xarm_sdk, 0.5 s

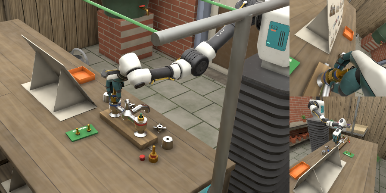R 569 -441 123, 0 0 -100, -22 -97 0, 37, tips 15 20 124, 24 73 125, 6 72 125, -10 40 66, -21 39 59. Base. Camera 1471 617 949, -62 -60 -51, -71 71 2
arm.set_servo_cartesian([568.7, -441.0, 123.2, -179.9, -0.2, -13.0])
arm.set_gripper_position(329)
arm.move_thumb(15.0, 20.2, 123.8)
arm.move_index(23.9, 72.6, 125.1)
arm.move_middle(6.2, 72.2, 125.1)
arm.move_ring(-9.8, 40.3, 66.0)
arm.move_little(-21.5, 38.9, 59.4)
base.move(0.0, 0.0, 0.0)

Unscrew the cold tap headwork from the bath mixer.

arm.set_servo_cartesian([568.4, -439.9, 123.8, -180.3, 0.1, -22.5])
arm.set_gripper_position(129)
arm.move_thumb(17.8, 50.9, 114.4)
arm.move_index(21.7, 56.6, 121.1)
arm.move_middle(5.2, 55.8, 119.5)
arm.move_ring(-9.8, 40.3, 63.0)
arm.move_little(-20.5, 38.9, 56.4)
